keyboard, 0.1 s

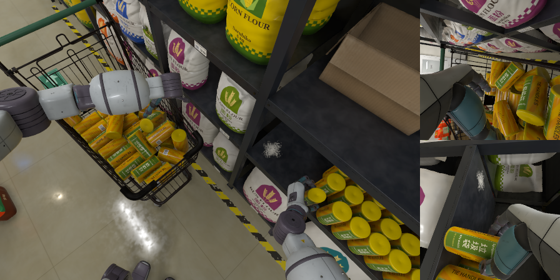R 416 861 192, 83 55 8, -10 0 100, 51, tips 22 21 153, 30 93 155, 6 93 154. L -280 797 584, -61 76 -24, 27 -9 -96, 96, tips 21 1 154, 30 -116 155, 6 -116 154. Base. Camera 1675, 1 89 46, 100 -2 0

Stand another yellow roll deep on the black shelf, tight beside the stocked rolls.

R> d4 w1 k1 x15 L> a4 f1 l1 thumb 0 1 0 index 0 -1 0
